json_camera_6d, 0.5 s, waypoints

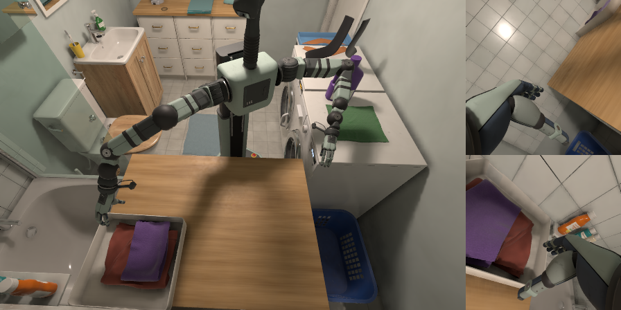R -475 233 877, 0 58 81, -40 75 -53, 81, tips 12 -11 103, 18 89 104, 3 90 105, -11 90 102. L 429 20 1045, -12 86 49, 26 -45 86, 81, tips 12 10 103, 18 -89 104, 3 -89 106, -10 -90 102. Base. Camera 1821, 0 -58 -81
{"right": {"position": [-0.475, 0.233, 0.877], "rotation": [0.918, 0.323, -0.232, -0.398, 0.747, -0.533], "gripper": 0.081, "thumb": [0.012, -0.011, 0.103], "index": [0.018, 0.089, 0.104], "middle": [0.003, 0.090, 0.105], "ring": [-0.011, 0.090, 0.102]}, "left": {"position": [0.429, 0.020, 1.045], "rotation": [-0.959, -0.226, 0.170, 0.258, -0.449, 0.856], "gripper": 0.081, "thumb": [0.012, 0.010, 0.103], "index": [0.018, -0.089, 0.104], "middle": [0.003, -0.089, 0.106], "ring": [-0.010, -0.090, 0.102]}, "base": [0.000, 0.000, 0.000]}

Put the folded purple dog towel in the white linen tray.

{"right": {"position": [-0.506, 0.238, 0.879], "rotation": [0.883, 0.382, -0.274, -0.468, 0.773, -0.428], "gripper": 0.081, "thumb": [0.012, -0.011, 0.103], "index": [0.018, 0.089, 0.104], "middle": [0.003, 0.090, 0.105], "ring": [-0.011, 0.089, 0.102]}, "left": {"position": [0.428, 0.020, 1.045], "rotation": [-0.959, -0.226, 0.170, 0.257, -0.448, 0.856], "gripper": 0.081, "thumb": [0.012, 0.011, 0.104], "index": [0.018, -0.089, 0.104], "middle": [0.003, -0.090, 0.106], "ring": [-0.010, -0.090, 0.102]}, "base": [0.000, 0.000, 0.000]}
